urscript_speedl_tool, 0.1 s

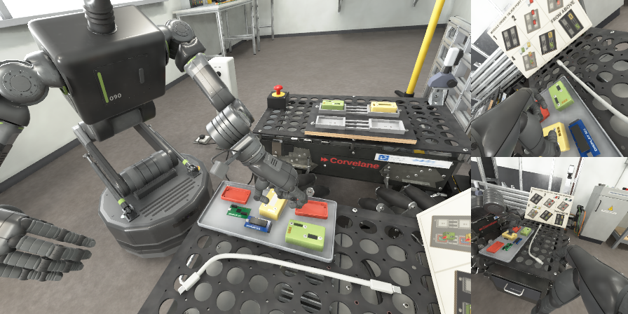R -321 291 225, 26 89 39, 90 -7 -43, 96, tips 15 -12 123, 21 106 124, 4 106 125, -13 107 122, -28 104 102. L 50 422 364, 1 100 0, -94 1 35, 29, tips 15 -17 108, 16 -78 108, 6 -43 74, -10 -39 65, -21 -40 58. Base. Camera 473, -7 59 80, 99 12 0

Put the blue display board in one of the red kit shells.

speedl(in_tool([0.000, 0.000, 0.000, 0.00, 0.00, 0.00]), a=5) # right
rq_move(0) # right
set_thumb([0.000, 0.000, 0.000]) # right
set_index([0.000, 0.000, 0.000]) # right
set_middle([0.000, 0.000, 0.000]) # right
set_ring([0.000, 0.000, 0.000]) # right
set_little([0.000, 0.000, 0.000]) # right
speedl(in_tool([0.079, 0.109, -0.001, -0.01, 0.02, 0.10]), a=5) # left
rq_move(175) # left
set_thumb([0.000, 0.000, 0.000]) # left
set_index([0.000, 0.000, 0.000]) # left
set_middle([0.000, 0.000, 0.000]) # left
set_ring([0.000, 0.000, 0.000]) # left
set_little([-0.001, 0.010, 0.006]) # left
set_base([0.000, 0.000, 0.00])
